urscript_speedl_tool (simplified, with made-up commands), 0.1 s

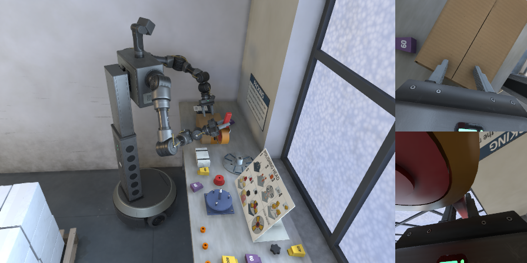R 229 909 1418, 90 -43 5, -19 -28 94, 22. L 130 1066 1770, 19 91 -37, -89 1 -45, 60. Base. Camera 1186, 3 57 82, 100 -4 0

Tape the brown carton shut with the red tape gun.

right: speedl(in_tool([0.051, 0.042, -0.084, -0.06, -0.10, -0.17]), a=5)
right: rq_move(252)
left: speedl(in_tool([0.000, 0.000, 0.000, 0.00, 0.00, 0.00]), a=5)
left: rq_move(115)
set_base([0.000, 0.000, 0.00])
